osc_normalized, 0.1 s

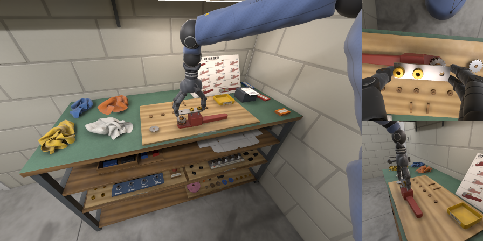R 759 -135 113, 1 0 -100, -17 99 0, 130, tips 0 -78 177, 15 75 179, -15 75 179. Camera 143 -15 512, 79 -9 -60, -12 -99 0

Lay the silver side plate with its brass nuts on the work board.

[0.055, 0.009, 0.004, 0.000, 0.000, 0.000, -0.52, 0.000, 0.000, 0.000, 0.000, 0.000, 0.000, 0.000, 0.000, 0.000]
